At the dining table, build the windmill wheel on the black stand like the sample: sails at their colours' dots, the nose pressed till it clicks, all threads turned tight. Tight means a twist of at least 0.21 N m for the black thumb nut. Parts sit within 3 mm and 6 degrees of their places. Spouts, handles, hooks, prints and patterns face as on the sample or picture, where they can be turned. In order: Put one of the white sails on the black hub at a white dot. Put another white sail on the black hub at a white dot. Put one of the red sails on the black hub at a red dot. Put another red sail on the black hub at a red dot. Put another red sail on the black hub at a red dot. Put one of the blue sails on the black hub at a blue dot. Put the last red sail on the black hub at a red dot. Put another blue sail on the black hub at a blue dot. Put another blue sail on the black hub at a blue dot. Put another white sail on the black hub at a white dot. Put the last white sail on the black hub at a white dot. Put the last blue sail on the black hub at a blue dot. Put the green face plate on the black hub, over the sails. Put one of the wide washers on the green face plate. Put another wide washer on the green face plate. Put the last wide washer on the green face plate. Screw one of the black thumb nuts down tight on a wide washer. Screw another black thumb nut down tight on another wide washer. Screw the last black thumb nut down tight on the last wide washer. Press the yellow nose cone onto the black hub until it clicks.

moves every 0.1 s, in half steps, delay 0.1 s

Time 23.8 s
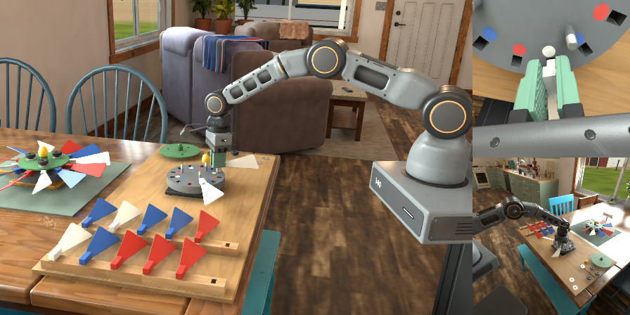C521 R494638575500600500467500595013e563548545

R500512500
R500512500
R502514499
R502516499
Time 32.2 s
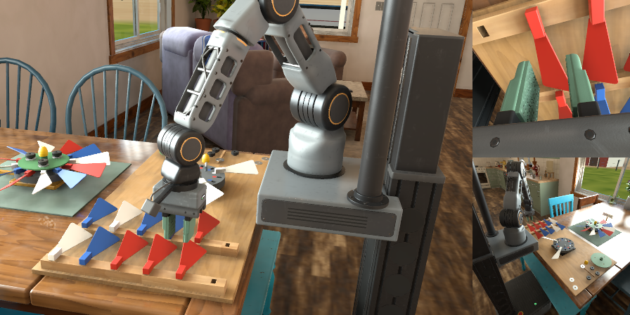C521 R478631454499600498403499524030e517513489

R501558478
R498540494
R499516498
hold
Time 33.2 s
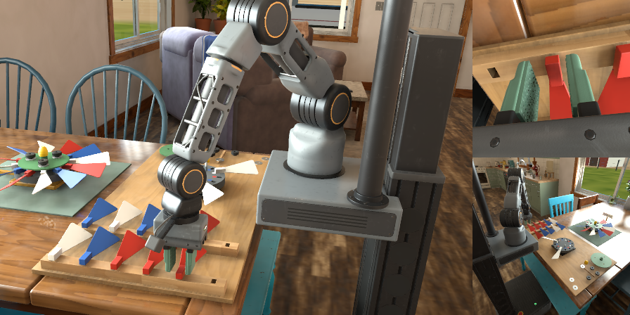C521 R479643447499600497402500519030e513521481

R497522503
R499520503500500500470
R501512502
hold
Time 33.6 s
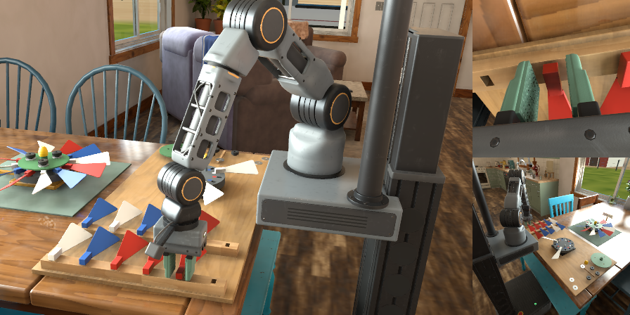C521 R479647448499600497402500519030e511524480

hold
hold
hold
R500500500
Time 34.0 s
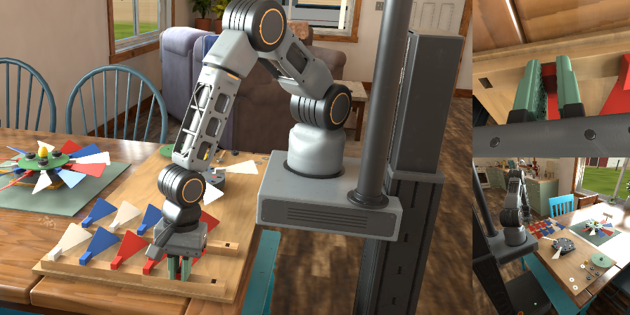C521 R479647448499600497402500519013e511524480

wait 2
R500494500
R500488500
R500478500
R500466500
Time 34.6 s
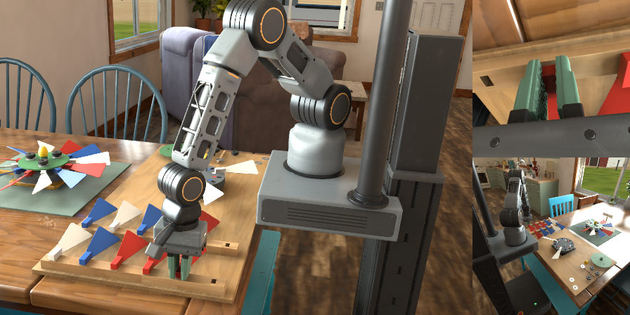C521 R479646448499600497402500519013e511524480

R501446502
R501432504500498500500
R499432517502486499500
R498444537502470499500
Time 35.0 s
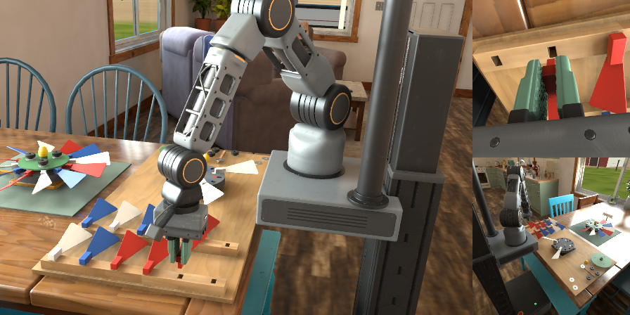C521 R479636448499600496402500518013e516517484

R496468569502442499500
R495490599503416501500
R494500614503402501500
R493500618503398501500
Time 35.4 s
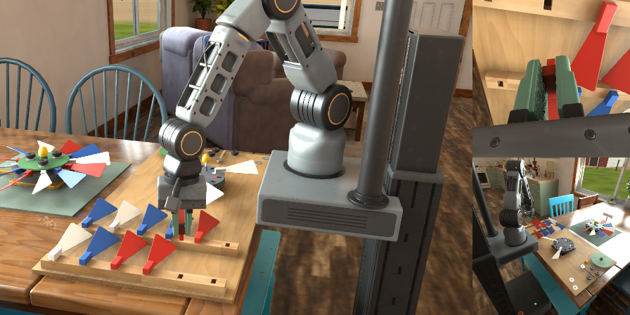C521 R478628465501600497405500469013e518509497

R494500620503398501500
R494502614503402501500
R496502594503416501500
R497500573503436501500
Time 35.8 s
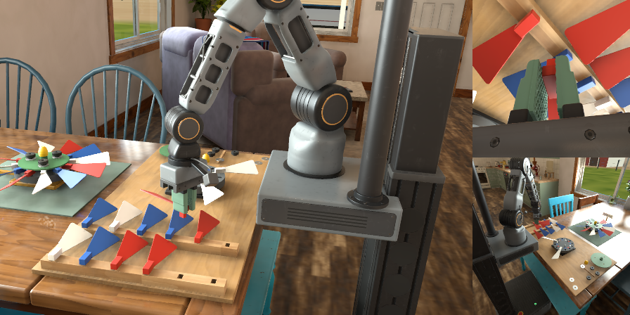C521 R477628487502600498442499418013e518506506

R495500561503446501500
R496500558503448501500
R496500558501450502500
R497500560500450500500
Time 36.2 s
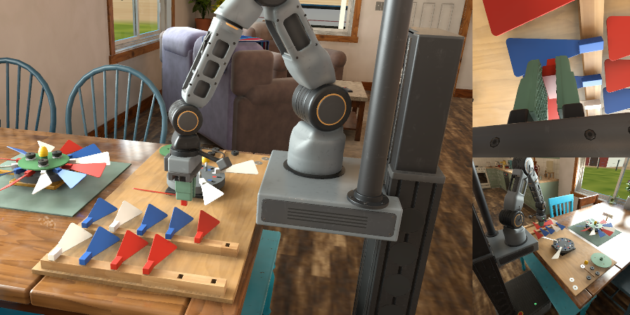C521 R477628501501600499483500401013e517505512

R497500560502448499500
R496500558503448501500
R496500558501448502500
R497500560501450502500
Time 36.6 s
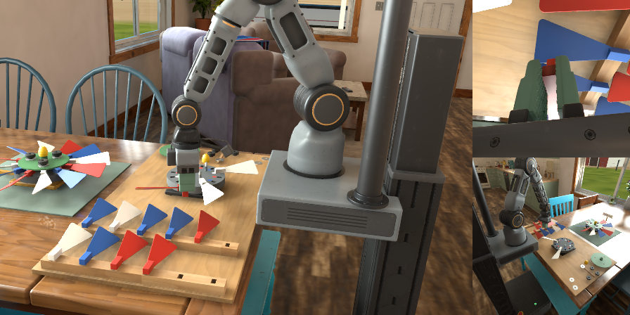C521 R476628513501600500521500402013e517504518

R497500560502450499500
R496500558502448499500
R496500558501448502500
R496500558501450502500
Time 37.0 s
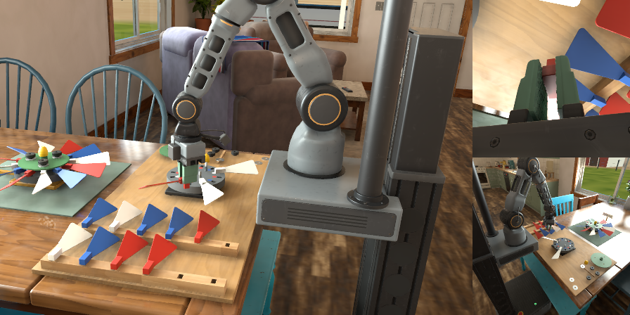C521 R476628528501600500559499419013e517504526

R497498560500450500500
R498500562502446499500
R498506575503434501500
R496512583500426500500
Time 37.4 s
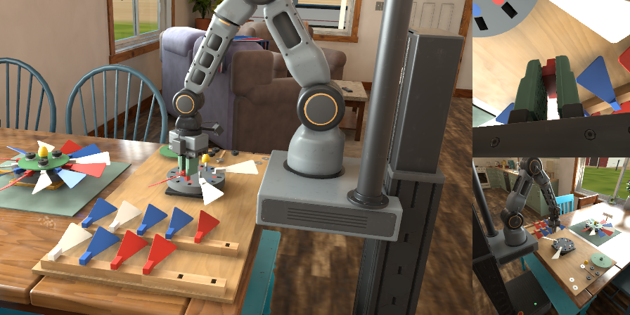C521 R475628539501600500583499444013e517505531

R496528565500444500500
R499540534500470500500
R499536511502488499500
R499522503
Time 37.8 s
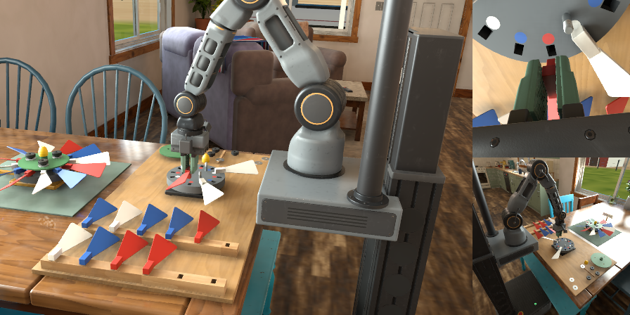C521 R475634552500600499598499479013e513509538

R500510500
R500504500
hold
hold
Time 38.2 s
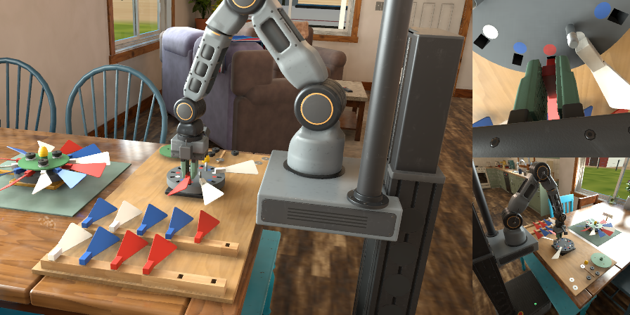C521 R475637552501600500598499481013e510511539

hold
R500500500499500503500
R500502500
R500506500
R500510500
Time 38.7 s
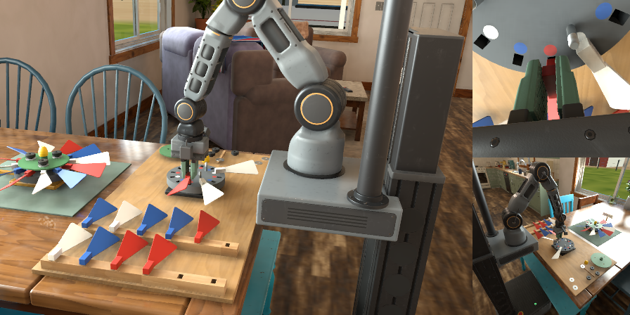C521 R475637552500600500598500481013e510511540

R500512500
R500512500
R500512500
R500514500
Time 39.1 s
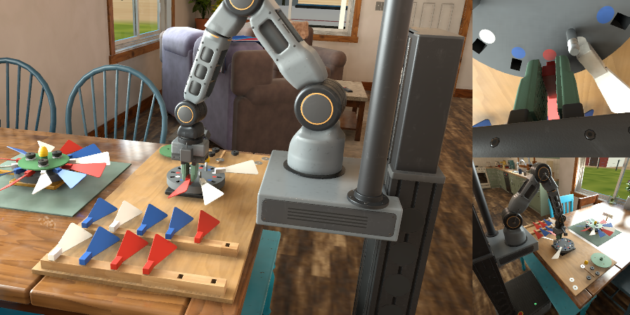C521 R475639552500600500598500481013e509512540

R498514501
R498514501
R500514500
hold
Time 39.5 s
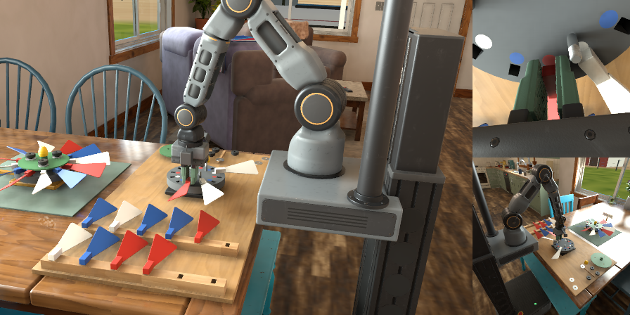C521 R475641552500600499598500481013e507514541

hold
R500500500
hold
hold
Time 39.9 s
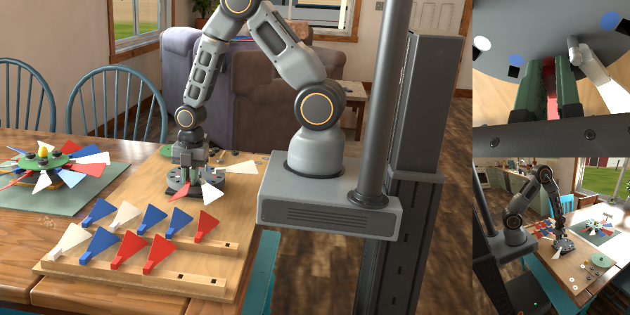C521 R475642552500600500598500481013e507514541

hold
R500500500500500500510
R500500500500500500507
hold
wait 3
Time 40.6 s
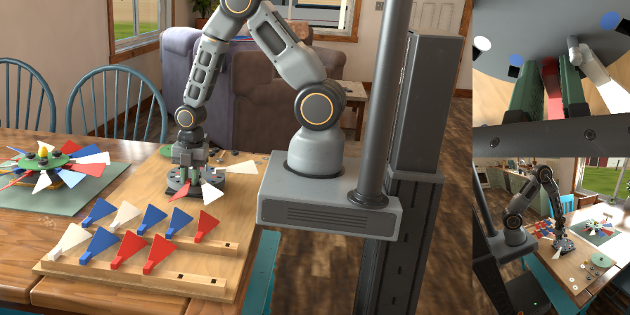C521 R475642552500600500598500481020e507514541

R500498500
R500486500
R500472500
R501458497500504500500
R503454489500516500510
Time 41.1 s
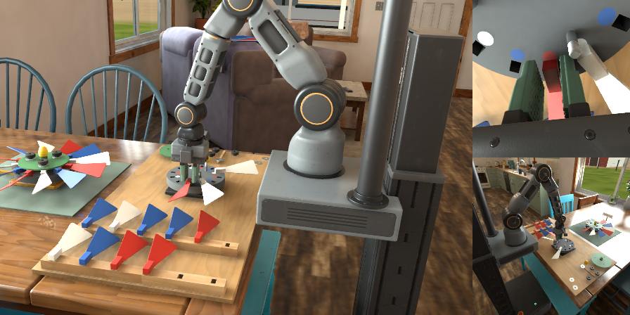C521 R475638552500600500598500481020e511510539

R504470467500542500500
R507488447500568500500
R511498433500588500500
R512500424500598500500
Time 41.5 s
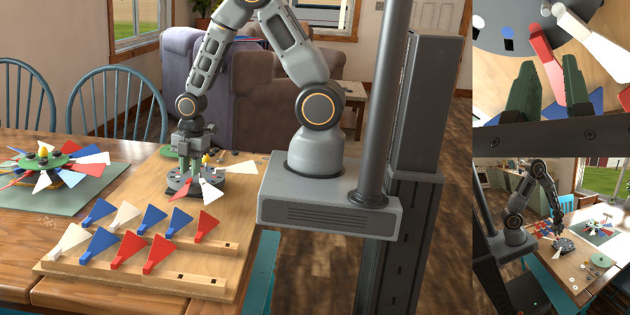C521 R476632546500600500589501454028e514507535

R514500422499602498500
R513502420497604499500
R514502422497604499500
R514500422497604499500
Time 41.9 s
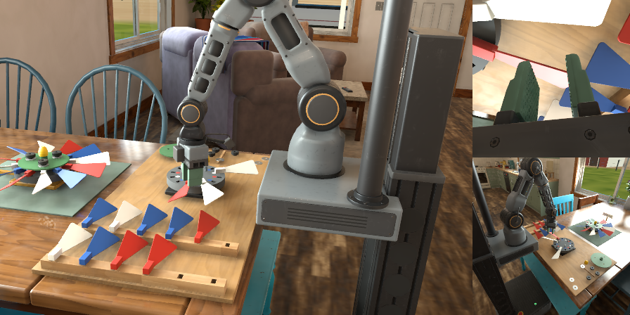C521 R478632530501600501535501406030e515506526

R514500422497604499500
R511500420497604499500
R513500420497604499500
R513500420497604499500
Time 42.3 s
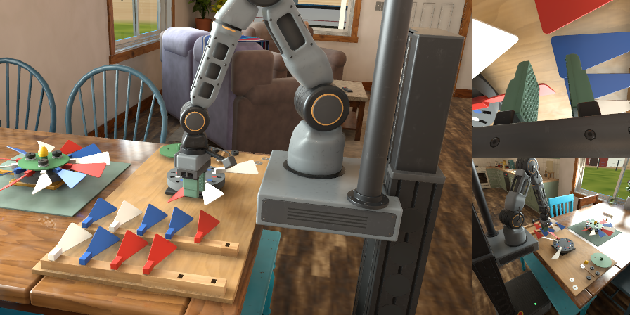C521 R481632513502600500460501408030e516505517

R513500420497604499500
R511500420497604499500
R512504422497602499500
R512510429496594499500
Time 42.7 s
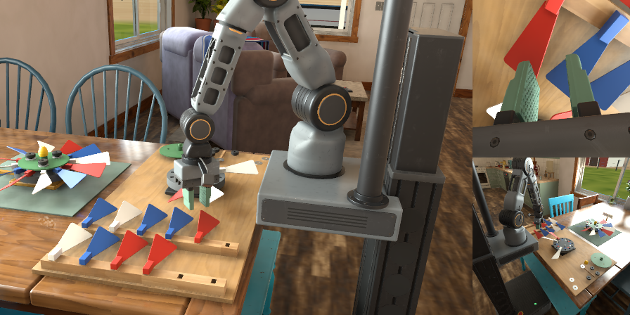C521 R484632496501600499408501461030e517505509

R508528442496574499500
R504544463498550501500
R502544480500526500500
R500532494
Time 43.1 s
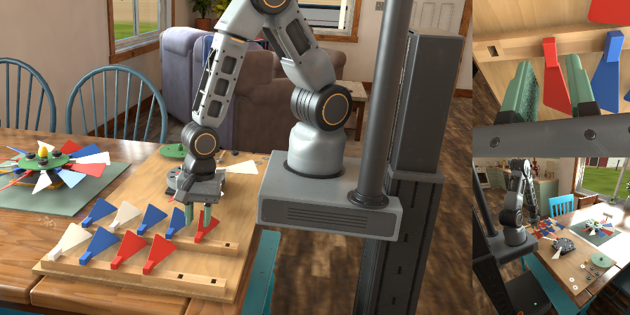C521 R486638484500600497401500515030e515509501

R500516500
hold
R500500500
hold
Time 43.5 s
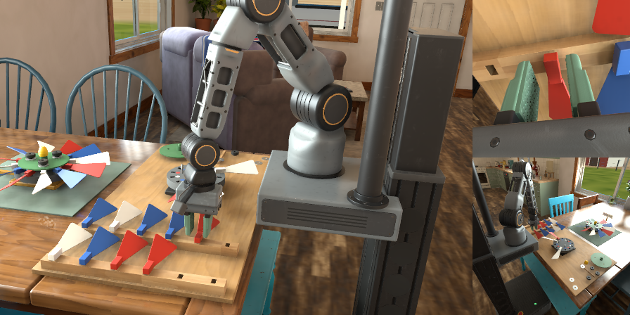C521 R486642483500600497402500518030e511512498

hold
R500502500
R500510500
R500518500498500501500
R500522500
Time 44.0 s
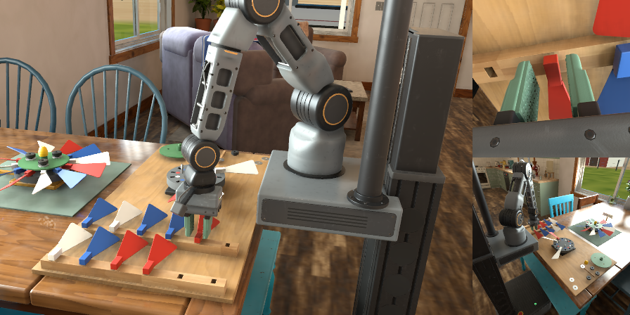C521 R486644483500600497402500518030e511513498

R500522500500502500470
R500514500
R500504500500500500500
hold
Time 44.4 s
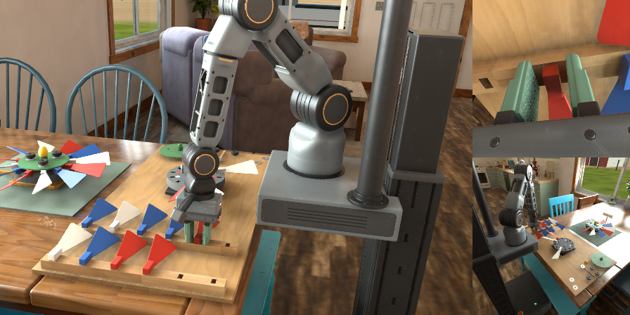C521 R486647483500600497402500519030e508516496

hold
hold
hold
hold
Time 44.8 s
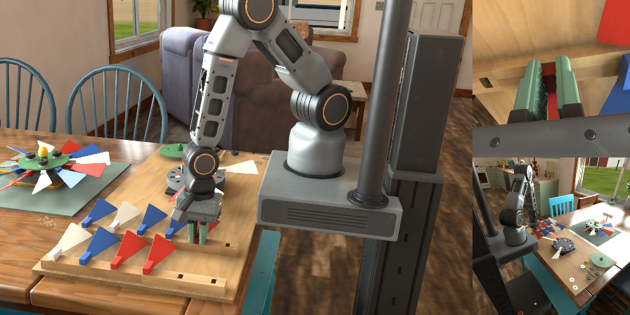C521 R486647483500600497402500519013e508516497

hold
R500496500
R500488500
R500478500
R500466500
R501446502
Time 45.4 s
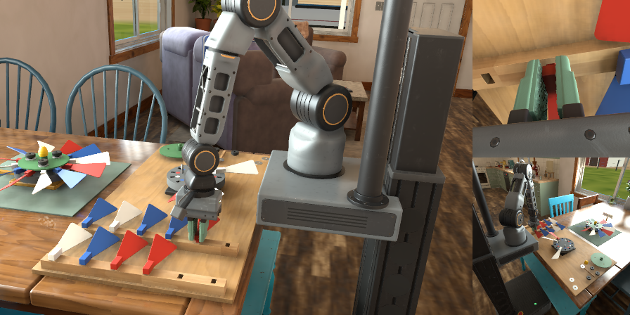C521 R486645483500600497402500519013e510514498

R501430504500502500500
R499432517500510500500
R496446537500522500500
R490468571500540500500
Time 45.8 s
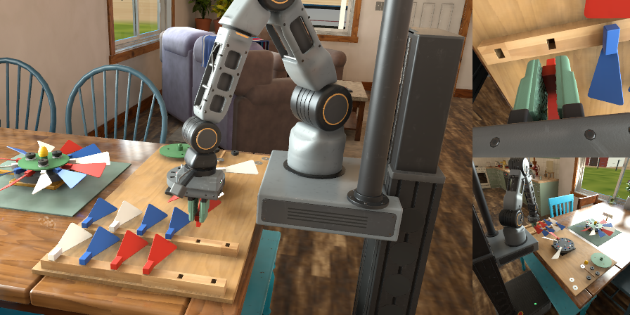C521 R486632484499600496402500522013e519506504

R488488603502558499500
R484500623502568499500
R482502635502570499500
R485502642503570497500
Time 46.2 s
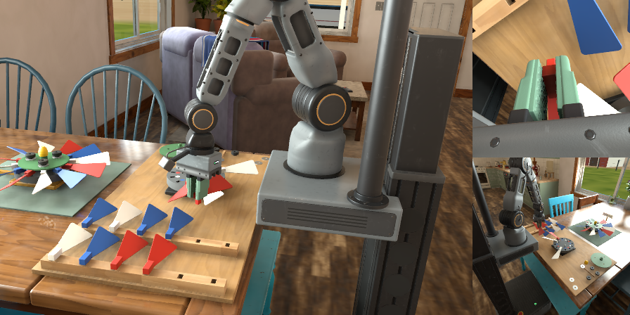C521 R483628504498600497418500557013e522502514

R493502648503572497500
R514502647504572499500
R533500647504574499500
R545500639502574499500
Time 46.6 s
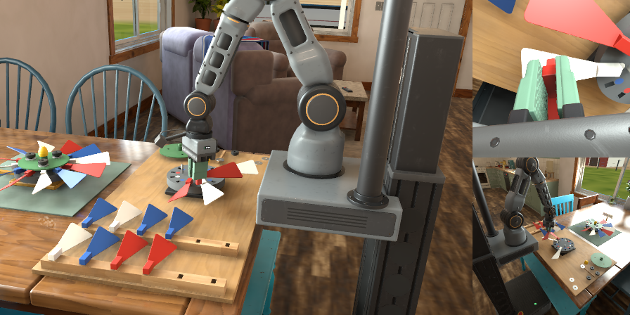C521 R484628538499600499463501593013e523502532

R545502628501570497500
R542512606501560497500
R535524579501548497500
R519536544502528499500
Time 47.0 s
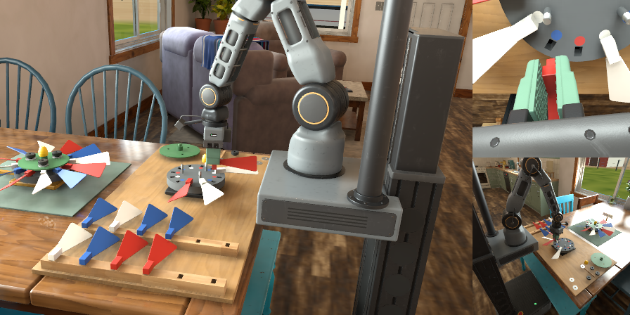C521 R492628560499600499506501600013e525503541

R506540519502512499500
R501532504
R500516500
R500506500
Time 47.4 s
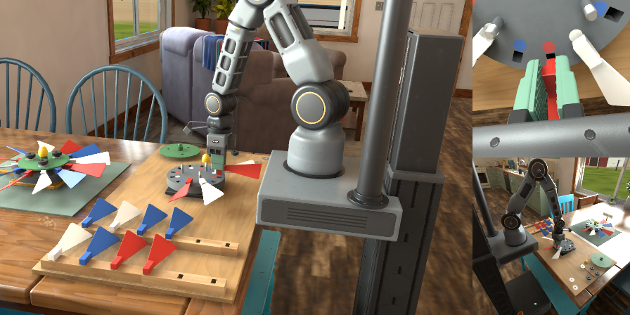C521 R495636566500600499519501598013e521507548

hold
hold
hold
hold
R500502500502500499500
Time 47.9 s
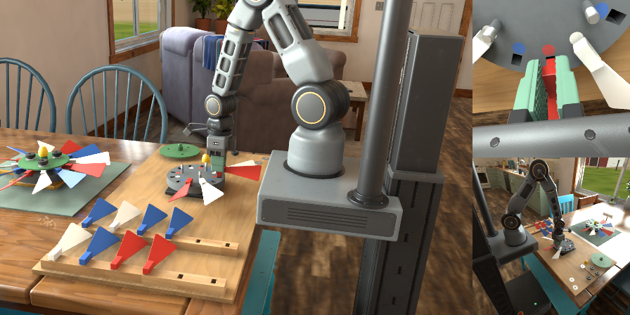C521 R495636566500600500519500598013e520507548

R502506499
R501510497
R500510500
R500510500
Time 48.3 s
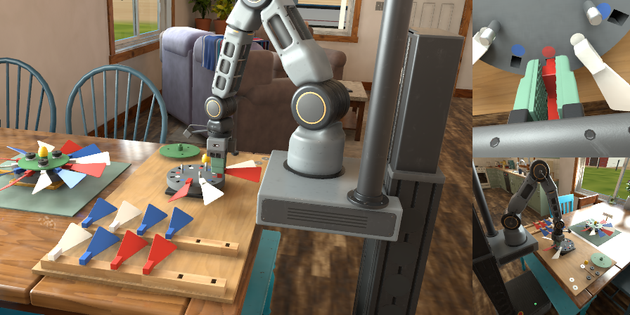C521 R495638566500600500519500598013e519508548

R500512500
R500514500
R500514500
R500514500
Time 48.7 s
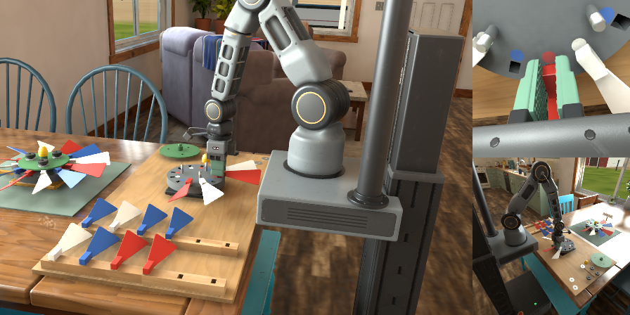C521 R495640566500600500519500598013e518509550

R500514500
R500512500
hold
hold
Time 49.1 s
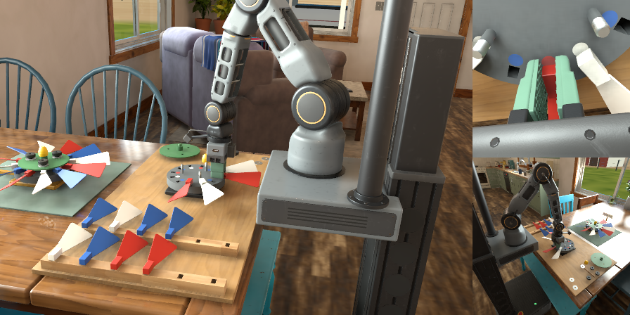C521 R495641566500600500519500598013e516511550

R500500500
hold
hold
hold
R500500500500500500510
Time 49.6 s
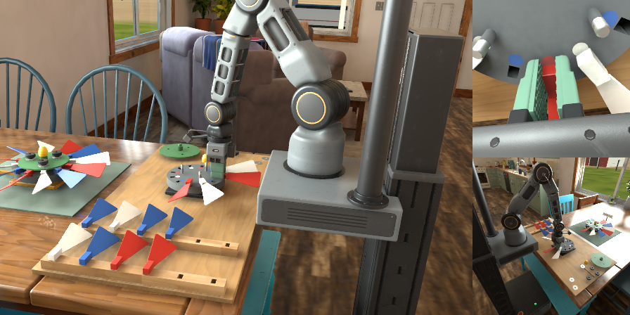C521 R495641566500600500519500598013e516511550

R500500500500500500507
hold
hold
R500498500
R500486500
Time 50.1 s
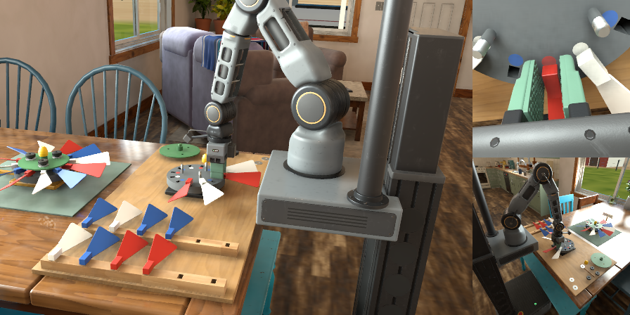C521 R495641566500600500519500598020e516511550

R500472500
R498458494500498500500
R496452480500492500510
R487468448500478500500
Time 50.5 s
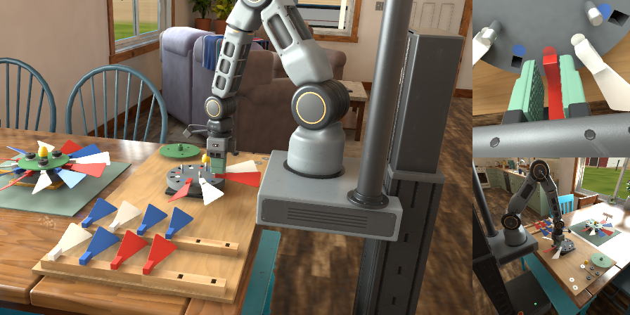C521 R494635565500600501518500598020e522505545

R475488413500466500500
R467500391500458500500
R466502379498452501500
R466502372499450503500
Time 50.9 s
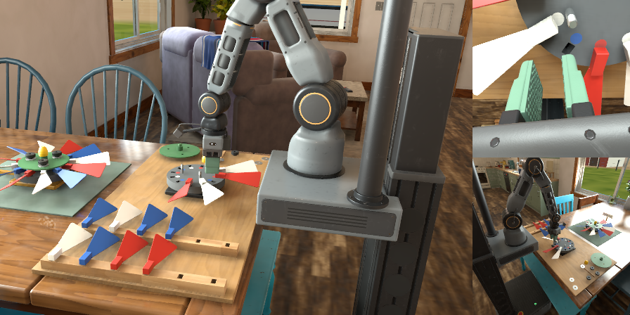C521 R490632549500600501496499600027e521504537

R465500370499450503500
R464500369498450501500
R465502370498450501500
R462502369498450501500
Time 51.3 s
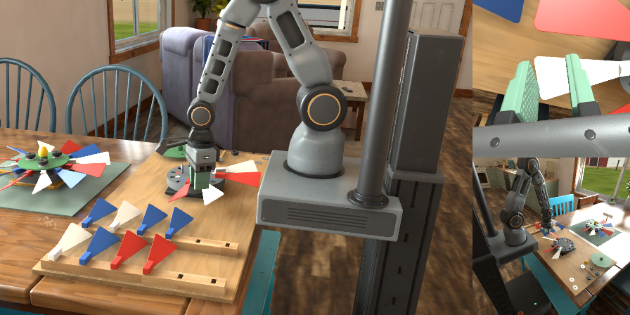C521 R482632523499600501461499592030e517504522

R463500371498450501500
R464500369496450501500
R465500370496450501500
R464500369498448501500
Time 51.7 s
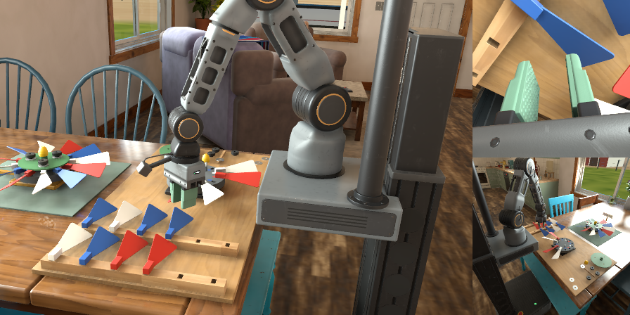C521 R475632496498600500430499572030e514507509

R463500371498450501500
R464502373498450501500
R466506379498452501500
R471522394498458501500
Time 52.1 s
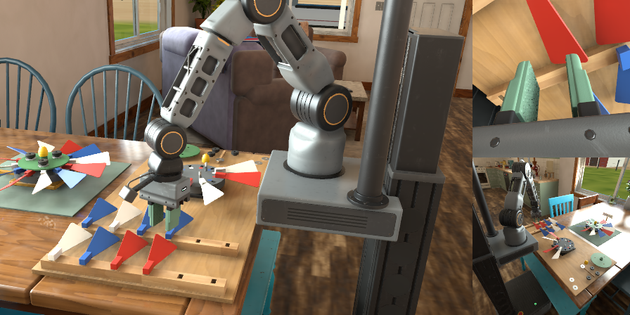C521 R467632469498600498409499541030e511514496

R477536419498468501500
R487544454497482499500
R494542483
R497528499
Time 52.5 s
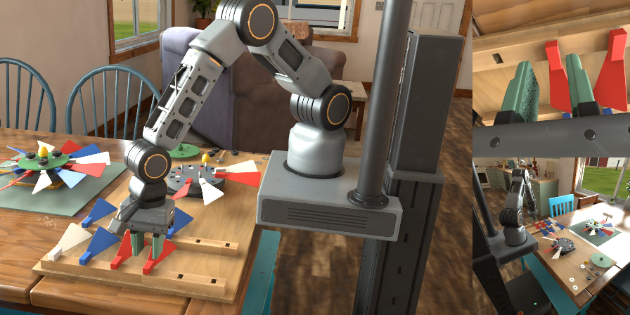C521 R462638451499600498402500519030e507524486

hold
R500502500
hold
hold
R500502500
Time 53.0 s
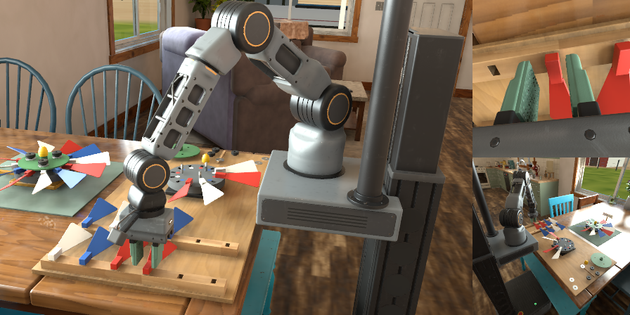C521 R462642451499600497402500519030e505526485

R500510500
R498518501
R498524501
R498522501499500503470
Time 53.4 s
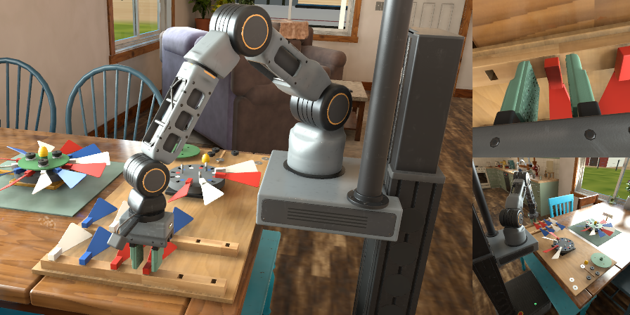C521 R462645451500600497402500519030e504527484

R501514502
R501504502500500500500
hold
hold
